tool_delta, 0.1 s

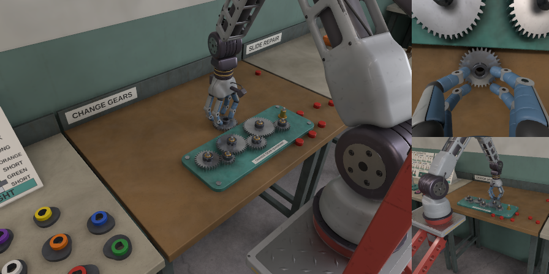R 52 581 844, -1 100 0, -70 0 -71, 35, tips 19 -26 146, 18 26 147, -18 26 147, -18 -26 146. Base. Camera 608, 0 62 78, 100 0 0

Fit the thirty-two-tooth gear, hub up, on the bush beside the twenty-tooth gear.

R500500502500500500499t500500500i500500500m500500500r500500500 B500500500
